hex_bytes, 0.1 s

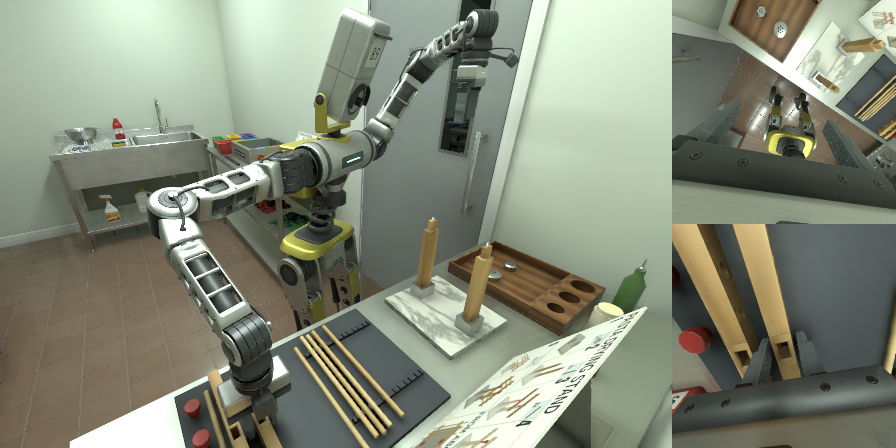R -137 576 350, 0 100 0, 82 0 57, 32. L 349 101 876, 0 100 0, -58 0 -82, 110. Base. Camera 602, 0 44 90, 100 0 0

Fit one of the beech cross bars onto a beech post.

800800800800800800FEF800800800800800800000800800800
